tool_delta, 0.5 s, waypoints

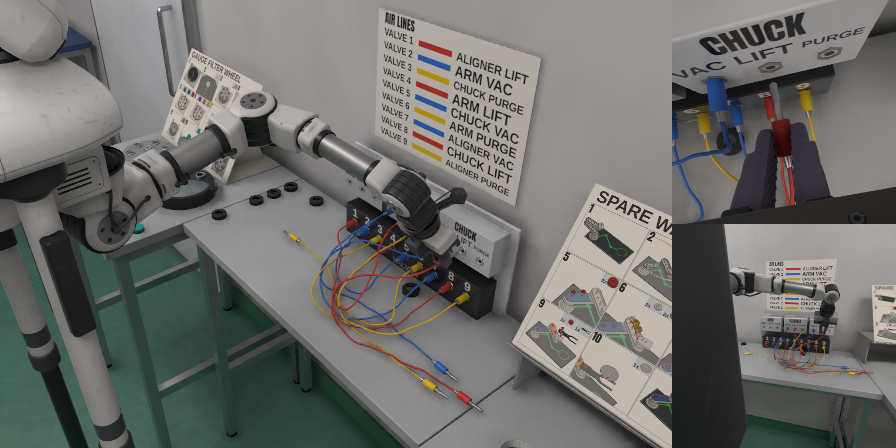R 208 759 1017, 39 86 31, 62 0 -79, 13. Camera 917, 0 55 83, 100 1 0

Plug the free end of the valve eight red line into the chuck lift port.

R516501510500500500487
